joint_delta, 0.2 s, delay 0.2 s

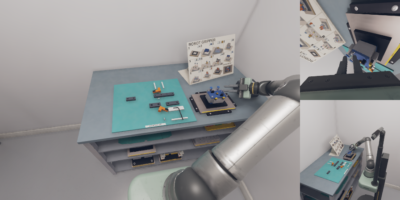R joints 66 52 12 75 50 77 8, 504 -413 116, 63 58 -51, -73 22 -64, 16. Torso joints 531. Base. Head -9 49. Camera 10 138 660, 65 -10 -75, -15 -99 0

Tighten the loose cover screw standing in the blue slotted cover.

R493470522503409451222500 B500500500 E499500
